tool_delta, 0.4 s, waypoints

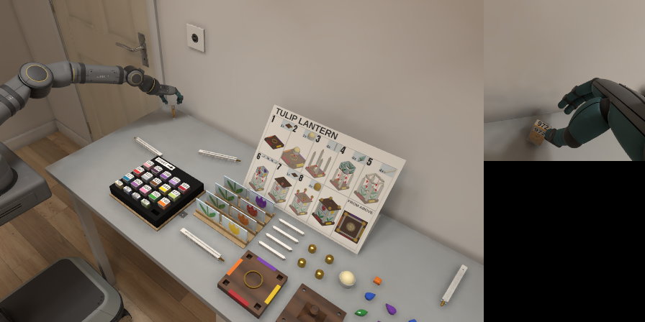R -256 741 1227, 5 92 39, 99 -11 12, 35, tips 13 16 104, 18 63 105, 4 64 105. Base. Camera 1627, 3 65 76, 100 -5 0

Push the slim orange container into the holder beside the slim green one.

R497497529500500500490t500505500i500494500m500496500 B500499500
